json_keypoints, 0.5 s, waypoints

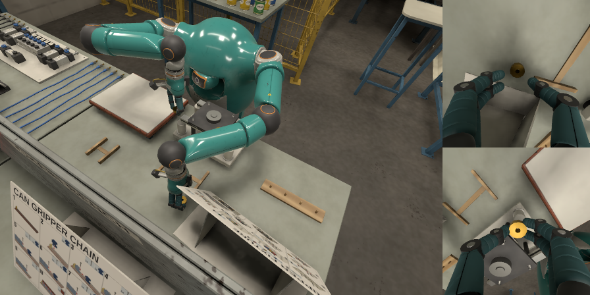R 382 -8 177, 1 -2 -100, -69 -73 1, 19, tips 0 -17 144, 12 18 146, -12 18 146. L 627 148 49, -1 8 -100, -99 -11 0, 38, tips 0 28 145, 12 -27 146, -12 -28 146. Base. Camera 914 345 765, -59 -18 -79, -40 91 8
{"right": {"points": [381.2, -5.8, 297.4, 395.3, 5.7, 177.2, 368.7, -22.4, 177.7], "thumb": [0.0, -17.4, 144.4], "index": [11.5, 18.4, 146.0], "middle": [-11.5, 18.4, 145.8]}, "left": {"points": [628.9, 138.0, 168.3, 598.4, 144.4, 48.8, 656.2, 151.0, 48.6], "thumb": [0.0, 28.0, 145.2], "index": [11.5, -26.8, 146.1], "middle": [-11.5, -27.8, 146.3]}, "base": [0.0, 0.0, 0.000]}

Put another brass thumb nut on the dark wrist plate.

{"right": {"points": [365.8, 46.3, 293.9, 371.5, 54.9, 173.8, 362.0, 33.1, 174.1], "thumb": [0.0, -1.0, 137.3], "index": [11.5, 4.8, 141.3], "middle": [-11.5, 6.4, 141.8]}, "left": {"points": [629.2, 137.9, 168.0, 598.5, 144.2, 48.5, 656.6, 150.9, 48.3], "thumb": [0.0, 27.8, 145.2], "index": [11.5, -26.7, 146.0], "middle": [-11.5, -27.9, 146.3]}, "base": [0.0, -0.1, 0.000]}
